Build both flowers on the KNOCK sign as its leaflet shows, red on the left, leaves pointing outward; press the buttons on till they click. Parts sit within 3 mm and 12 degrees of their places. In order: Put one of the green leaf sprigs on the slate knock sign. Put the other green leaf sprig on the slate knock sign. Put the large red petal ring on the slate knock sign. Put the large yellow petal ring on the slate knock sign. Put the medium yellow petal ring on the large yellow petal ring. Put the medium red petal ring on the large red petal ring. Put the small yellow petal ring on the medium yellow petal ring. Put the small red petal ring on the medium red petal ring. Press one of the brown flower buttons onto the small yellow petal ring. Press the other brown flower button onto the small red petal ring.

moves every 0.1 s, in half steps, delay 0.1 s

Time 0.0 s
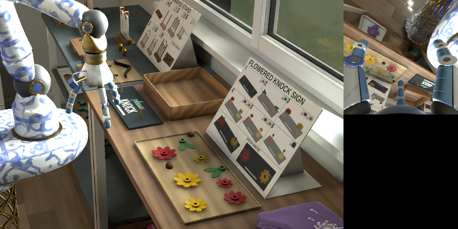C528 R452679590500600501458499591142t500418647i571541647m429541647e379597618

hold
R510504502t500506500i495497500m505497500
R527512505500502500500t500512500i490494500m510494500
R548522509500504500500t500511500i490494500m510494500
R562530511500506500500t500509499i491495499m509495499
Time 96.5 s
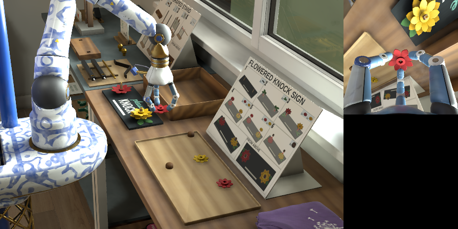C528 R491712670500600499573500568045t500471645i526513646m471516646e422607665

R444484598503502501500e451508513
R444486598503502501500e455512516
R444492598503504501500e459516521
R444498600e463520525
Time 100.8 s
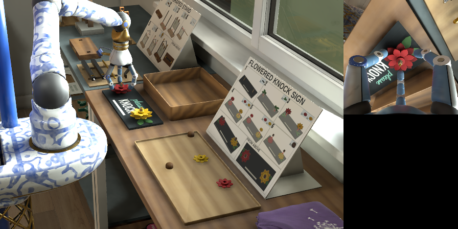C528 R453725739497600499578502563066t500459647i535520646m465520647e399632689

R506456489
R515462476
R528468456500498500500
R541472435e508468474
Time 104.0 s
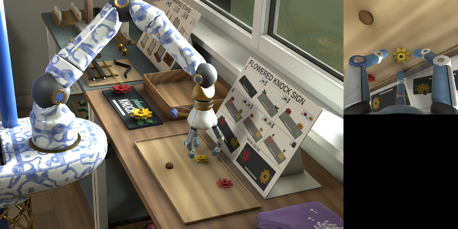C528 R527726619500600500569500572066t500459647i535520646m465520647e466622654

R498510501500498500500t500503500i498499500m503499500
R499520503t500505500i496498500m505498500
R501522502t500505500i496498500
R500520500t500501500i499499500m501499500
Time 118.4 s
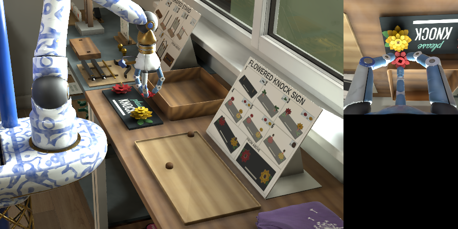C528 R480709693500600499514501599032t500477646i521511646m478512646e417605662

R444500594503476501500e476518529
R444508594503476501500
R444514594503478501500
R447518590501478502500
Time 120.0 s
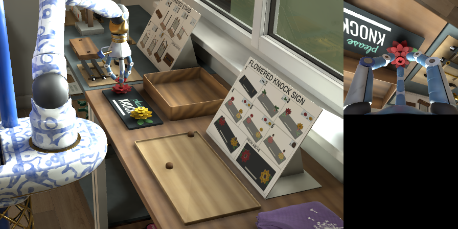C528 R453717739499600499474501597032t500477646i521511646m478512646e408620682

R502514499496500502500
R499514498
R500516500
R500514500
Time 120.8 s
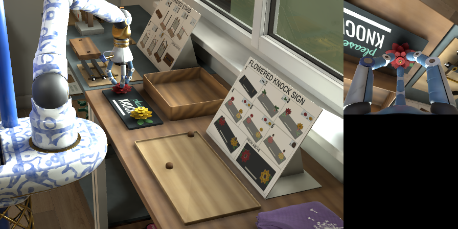C528 R453723739497600495473504596032t500477646i521511646m478512646e410624685

hold
Rt500501499i496499498m505498498
Rt500497500i500501500m500501500
Rt500492501i506504501m495504501
Rt500491501i507505501m493505501
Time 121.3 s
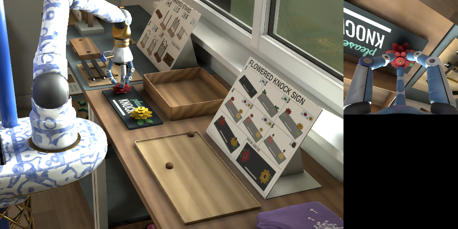C528 R453723739497600495473504596034t500475646i522511646m478512646e410624685

Ri507505501
Rt500497500i504503500
hold
hold
hold
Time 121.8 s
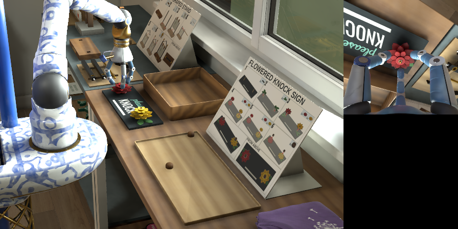C528 R453723739497600495473504596050t500467647i529517647m471517647e410624685

hold
R500482500
R503466497
R508462479
R517470459
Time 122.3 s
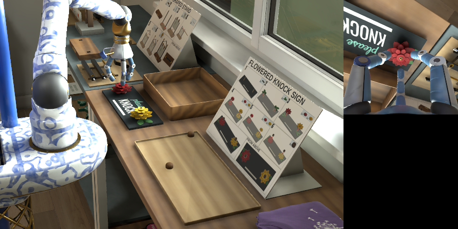C528 R454718738497600495473504596051t500467647i529517647m471517647e410623684

R527472437e501466464
R534474421e502460457
R536476409e508456450
R539482403499500498500e513456446
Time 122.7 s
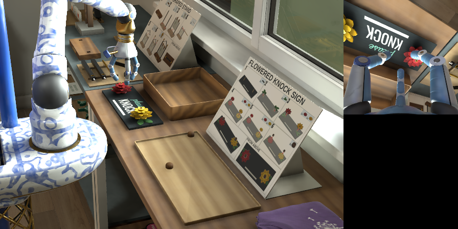C528 R459713724497600496473503596051t500467647i529517647m471517647e411615676

R540490400499500498500e515462447
R540496399500500500500e516468449
R541502398500500500500e518472452
R541506398499500498500e520476456
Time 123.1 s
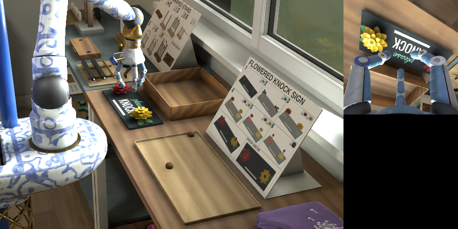C528 R468711703497600497473502596051t500467647i529517647m471517647e414606664

R540508399499500498500e520478458
R539506397e522480457
R539504397499500498500e522482457
R539502397501500497500e520484458
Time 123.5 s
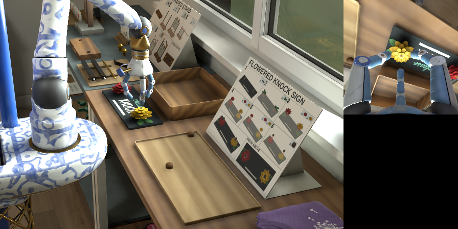C528 R476713681498600498473502596051t500467647i529517647m471517647e419601654

R537502398e520488462
R536502396e520492467
R539506397499502498500
R539510397
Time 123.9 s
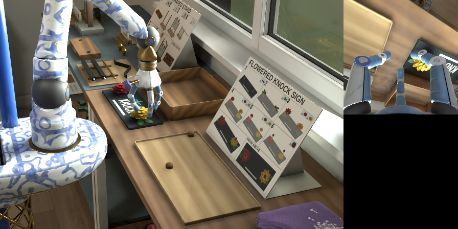C528 R483713660498600499473500596051t500467647i529517647m471517647e423598645

R537514398500500500500
R540518399
R540522399499500498500e549512506
R538524399e555516506
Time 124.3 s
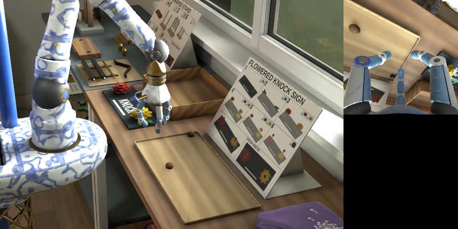C528 R491717638498600500473499596051t500467647i529517647m471517647e431599642

R537526402499500498500e562520501
R536528405e566522494
R530526416e561522490
R525522429e551520488
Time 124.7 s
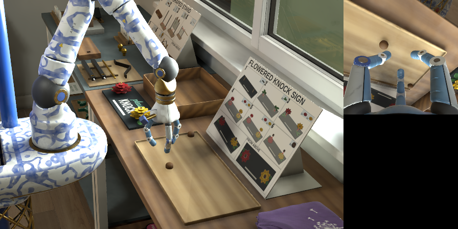C528 R499722618499600501473499596051t500467647i529517647m471517647e444603642

R518518448
R513516466
R506508484
R502502495
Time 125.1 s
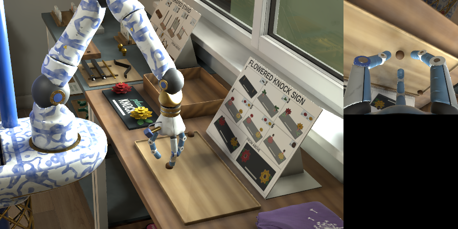C528 R502726608499600500473499596051t500467647i529517647m471517647e454607639

hold
hold
R500502500t500503500i497499500m503498500
R500506500t500508500i493496500m508496500
R501512502t500501500i498499500m502499500
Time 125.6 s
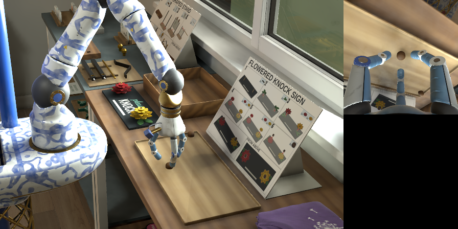C528 R502726608499600500474500596050t500468646i529517647m472516647e454607639

R501514502t500505499i494496498m507496498
R500518500t500504500i497498500m504498500
R498518501i496498500m504498500
R500514500t500503501i497498501m502499501
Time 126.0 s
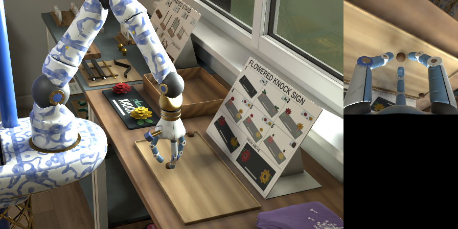C528 R502730608499600500473500596035t500474646i523513646m478513646e456608639

R500510500t500502499i498499499m503498499
Rt500505498i494496497m507496497
Rt500501500i499499500m500499500
Rt500499501m498501501
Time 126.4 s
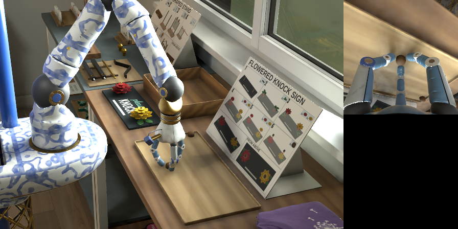C528 R502732608499600500473500596027t500478646i519511645m482510646e458609639

Ri502501502
Rt500502501i499500501m501499501
Rt500505500i496498500m504498500
Rt500505500
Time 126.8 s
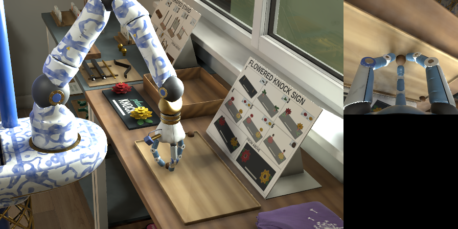C528 R502732608499600500474500596028t500478647i519511647m481511647e458609639

Rt500506500i495497500m505497500
Rt500501500i499499500m501500500
Rt500506497i492495496m508495496
R499500498t500512493i484491490m516491490
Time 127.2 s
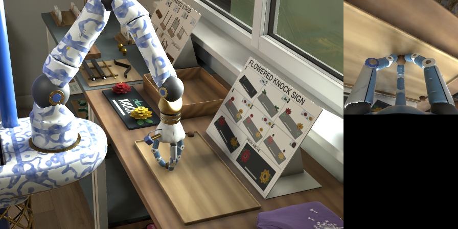C528 R502732608500600500474500596021t500482647i516509647m484509647e458609639

Rt500516491i480489487m520489487
Rm519489488
R498496501t500514493i482489489
R499482503
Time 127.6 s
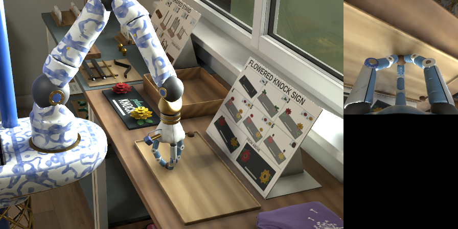C528 R502732608499600500474500596017t500484646i514509646m486508646e458609639

R498468505
R492466521
R485472544e457482517
R476474568e447480524
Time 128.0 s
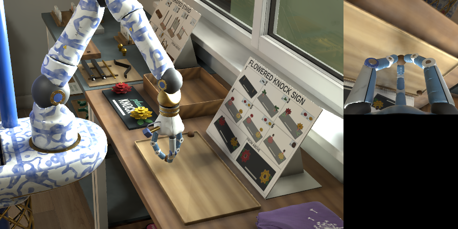C528 R501726611500600500474500596017t500484646i515508646m486508646e453606639

R471472581500500500500e438478519
R467470592e432476511
R467468596e433480506
R467470601
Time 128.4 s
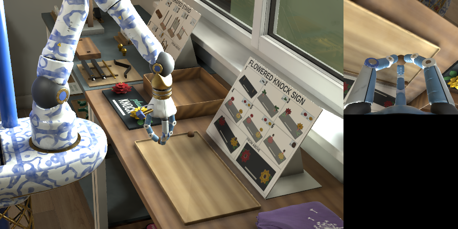C528 R495720628500600500474500596017t500484646i515508646m486508646e440601643

R467474601
R467476601
R469476602
R468476603e469498510
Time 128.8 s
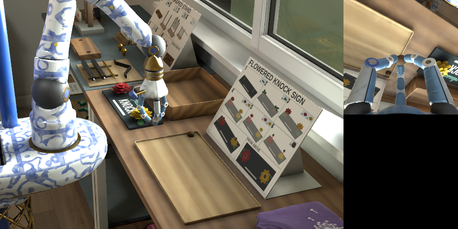C528 R488714650500600499474501596017t500484646i515508646m486508646e428598643

R467482601e473502519
R467498601e481508535
R470514597e487516548
R471522586
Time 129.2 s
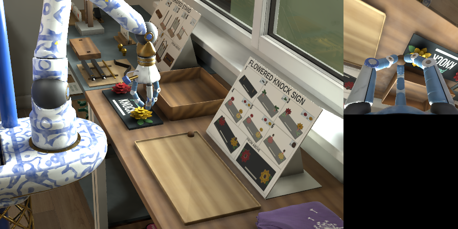C528 R481712671500600499474501596017t500484646i515508646m486508646e422599647

R475524571
R482522552
R489518534
R497510517
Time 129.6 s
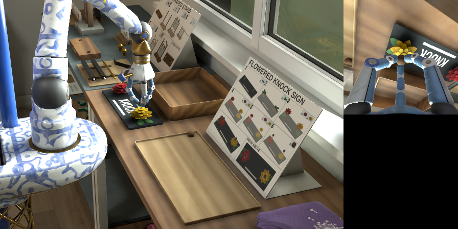C528 R476717685500600499474501596017t500484646i515508646m486508646e420603657

hold
R500500500
hold
hold
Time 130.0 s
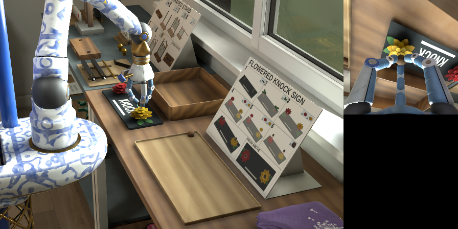C528 R476718686500600500474500596017t500484646i515508646m486508646e420603658

R499502498
R499506498501500502500
R499508498
R502508499
R500510500
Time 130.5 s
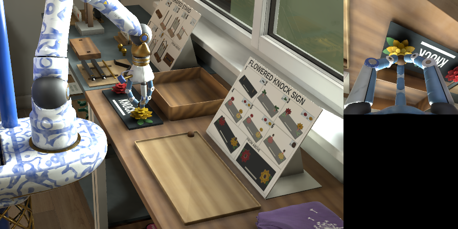C528 R476719686499600500474500596017t500484646i515508646m486508646e421604659

R500510500m519490489
hold
hold
R500504500
